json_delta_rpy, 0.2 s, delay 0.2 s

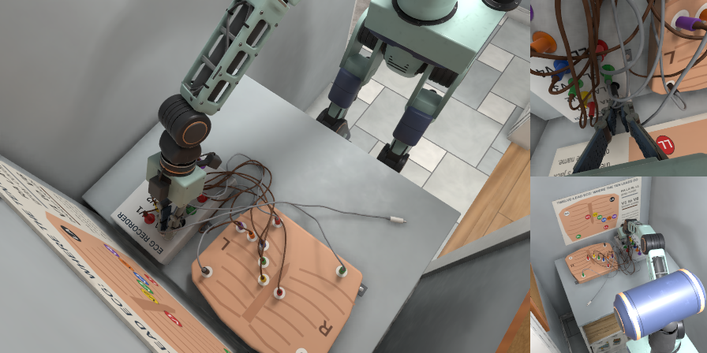R 792 -150 79, 51 -1 -86, 2 100 1, 10. Base. Camera 800 171 828, -28 -28 -92, -61 79 -5

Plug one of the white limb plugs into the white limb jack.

{"arm": {"position": {"x": 0.0, "y": 0.0, "z": 0.4}, "rotation": {"roll": 0.0, "pitch": 0.1, "yaw": 0.0}, "grip": 0.00}}
